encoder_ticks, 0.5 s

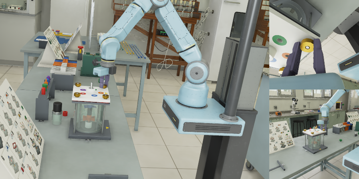R joints 23 34 36 114 -42 48 -119, 514 27 984, 0 0 -100, -68 -74 0, 25. Torso joints 566. Base. Camera 664 1474 1421, -19 -94 -29, -98 16 12
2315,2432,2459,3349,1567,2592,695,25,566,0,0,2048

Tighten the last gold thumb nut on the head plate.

2167,2393,2281,3356,1727,2543,1333,17,565,0,0,2048
